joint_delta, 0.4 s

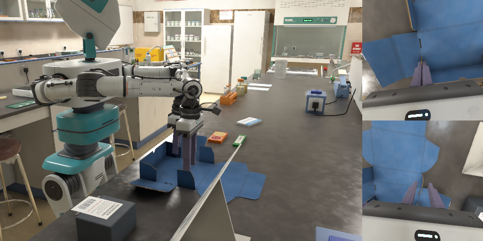R joints 102 22 -107 55 107 -87 31, 602 -202 98, -1 0 -100, 0 -100 0, 37. L joints 93 15 -98 84 100 -85 68, 453 29 35, -11 -1 -99, -1 -100 1, 2. Torso joints 386. Base. Camera 938 -1097 544, -36 89 -29, 93 38 0

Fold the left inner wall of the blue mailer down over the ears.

R449453505399507480450472 L499500499500499501500498 B500500500
